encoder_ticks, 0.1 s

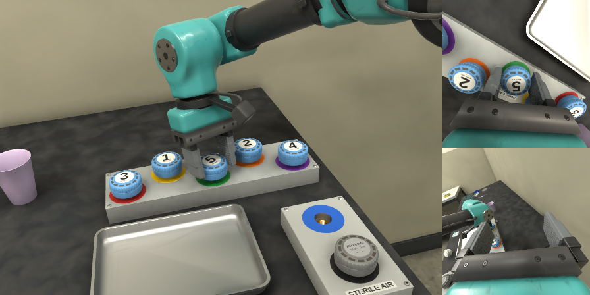R joints 0 7 142 7 -52 161, 522 -342 307, 99 -5 -15, -6 -99 -8, 94. L joints -30 76 50 -22 80 -11, 719 -103 59, -16 20 -97, 78 63 0, 51. Camera 624 459 442, 12 -84 -53, -99 -10 -6
2051,2125,3662,2128,1460,3877,94,1711,2911,2621,1796,2957,1928,51

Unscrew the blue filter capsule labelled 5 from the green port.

2051,2125,3662,2127,1460,3877,94,1727,2915,2584,1873,2976,2206,41
